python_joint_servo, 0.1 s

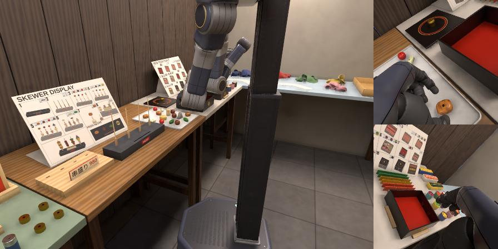R joints 98 3 26 121 45 -87 -47, 41 -561 253, 15 -31 -94, 40 -85 34, 96, tips 15 -12 123, 21 106 124, 4 106 125, -13 107 122, -28 104 102. L joints -53 26 -30 66 -6 -53 59, 246 -304 73, -18 -25 -95, -82 57 1, 24, tips 15 -20 124, 16 -74 126, 6 -44 75, -10 -40 66, -21 -39 60. Torso joints 690. Base. Camera 40 967 497, 16 -91 -39, -99 -17 -1
right.servo_j([1.718, 0.044, 0.449, 2.104, 0.793, -1.511, -0.814])
right.gripper.move(0.096)
right.move_thumb(0.015, -0.012, 0.123)
right.move_index(0.021, 0.106, 0.124)
right.move_middle(0.004, 0.106, 0.125)
right.move_ring(-0.013, 0.107, 0.122)
right.move_little(-0.028, 0.104, 0.102)
left.servo_j([-0.933, 0.448, -0.530, 1.160, -0.109, -0.918, 1.026])
left.gripper.move(0.024)
left.move_thumb(0.015, -0.020, 0.124)
left.move_index(0.016, -0.074, 0.126)
left.move_middle(0.006, -0.044, 0.075)
left.move_ring(-0.010, -0.040, 0.066)
left.move_little(-0.021, -0.039, 0.060)
torso.move(0.690)
base.move(0.000, 0.000, 0.000)

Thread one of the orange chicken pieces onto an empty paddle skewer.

left.servo_j([-0.937, 0.441, -0.531, 1.141, -0.125, -0.892, 1.038])
